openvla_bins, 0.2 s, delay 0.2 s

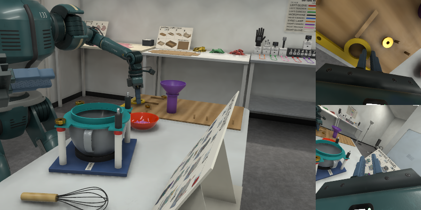R -222 -53 589, 79 -14 60, 47 -49 -73, 20. L -94 -20 1445, 8 96 25, 20 23 -95, 12. Base. Camera 439, 4 -96 -29

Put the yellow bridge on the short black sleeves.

128 128 128 128 128 128 46 128 102 110 131 100 120 1 128 128 128
